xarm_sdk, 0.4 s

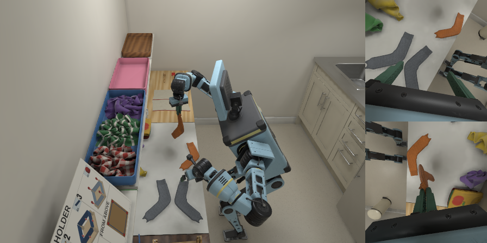R 460 -151 317, -1 0 -100, 94 35 -1, 4. L 401 290 211, 17 -48 -86, -94 -35 1, 110. Base. Camera 518 1239 1348, -5 -78 -62, -100 5 2
right.set_servo_cartesian([459.9, -151.3, 317.1, -179.3, -0.4, 110.7])
right.set_gripper_position(28)
left.set_servo_cartesian([401.1, 289.8, 211.1, 179.4, -30.3, -69.5])
left.set_gripper_position(850)
base.move(0.0, 0.0, 0.0)

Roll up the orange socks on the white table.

right.set_servo_cartesian([446.3, -150.9, 318.1, -179.9, -0.9, 128.0])
right.set_gripper_position(4)
left.set_servo_cartesian([401.3, 289.6, 210.9, 179.4, -30.3, -69.5])
base.move(-0.1, 0.1, 0.0)
